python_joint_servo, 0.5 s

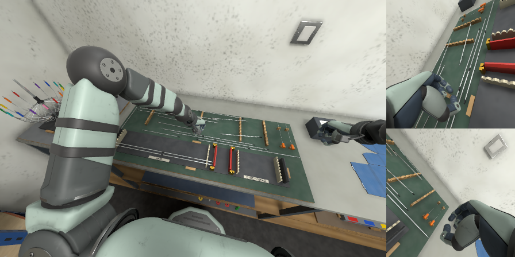R joints 171 55 4 109 38 -9 -50, 489 -400 219, 1 1 -100, 100 0 1, 3, tips 15 28 90, 15 51 92, 5 37 62, -9 34 56. L joints 129 7 22 104 5 -2 -25, 519 67 84, -16 -2 -99, -86 49 13, 2, tips 14 -29 90, 15 -50 92, 5 -36 62, -8 -34 55. Torso joints 661. Base. Head 12 52. Camera 128 14 627, 60 13 -79, 21 -98 0
right.servo_j([2.979, 0.965, 0.078, 1.909, 0.666, -0.150, -0.869])
right.gripper.move(0.003)
right.move_thumb(0.015, 0.028, 0.090)
right.move_index(0.015, 0.051, 0.092)
right.move_middle(0.005, 0.037, 0.062)
right.move_ring(-0.009, 0.034, 0.056)
left.servo_j([2.258, 0.121, 0.382, 1.811, 0.081, -0.041, -0.428])
left.gripper.move(0.002)
left.move_thumb(0.014, -0.029, 0.090)
left.move_index(0.015, -0.050, 0.092)
left.move_middle(0.005, -0.036, 0.062)
left.move_ring(-0.008, -0.034, 0.055)
torso.move(0.661)
base.move(0.000, 0.000, 0.000)
head.move(0.210, 0.905)

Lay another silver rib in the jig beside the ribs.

right.servo_j([2.980, 0.962, 0.081, 1.910, 0.669, -0.153, -0.866])
right.move_middle(0.005, 0.037, 0.063)
left.servo_j([2.159, -0.114, 0.539, 1.600, 0.505, -0.072, 0.253])
left.move_thumb(0.014, -0.028, 0.090)
left.move_index(0.015, -0.049, 0.092)
left.move_ring(-0.008, -0.034, 0.056)
torso.move(0.660)
